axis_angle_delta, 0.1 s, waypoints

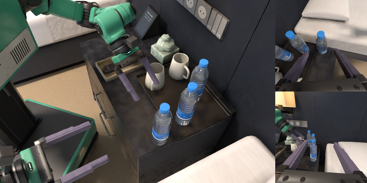R 473 -157 329, 64 76 -10, 76 -65 -3, 80. L 512 103 225, 63 -31 -72, -44 -90 0, 80. Camera 633 -335 789, -20 59 -79, 95 32 0

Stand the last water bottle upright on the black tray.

right position: -0.1 0.0 0.0; rotation: -0.36 -0.93 -0.07 0.1
left position: 3.2 -1.8 -3.8; rotation: -0.21 0.94 -0.28 0.1
